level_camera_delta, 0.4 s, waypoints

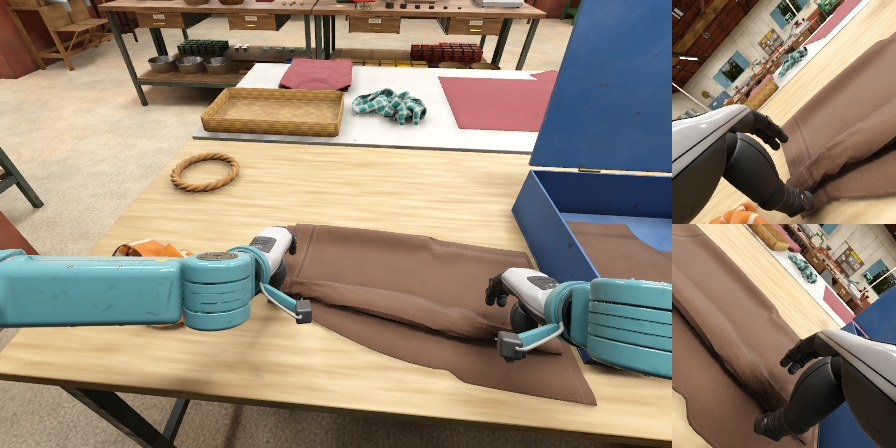R 239 425 254, 1 100 5, 10 -5 99, 70, tips 15 4 124, 21 89 125, 4 89 125. L -88 433 359, 4 96 28, -11 28 -95, 70, tips 15 -4 124, 21 -90 125, 4 -89 125. Base. Head 0 42. Camera 480, 0 67 74, 100 0 0

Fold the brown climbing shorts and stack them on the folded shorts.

R500487497496500501501t500500500i500499500m500500500 L499489496497500501501t500500500i500499500m499499500 B500500500 E500501
